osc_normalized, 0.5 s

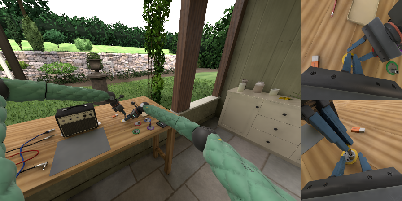R 815 513 26, -18 79 -59, 98 22 0, 40. L 807 530 75, 44 -25 -87, -49 -87 0, 7. Camera 151 41 531, 87 31 -39, 34 -94 0

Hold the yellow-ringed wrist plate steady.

[-0.007, 0.024, -0.030, 0.000, 0.000, 0.000, 1.00, -0.001, 0.001, -0.012, 0.000, 0.000, 0.000, 1.00]
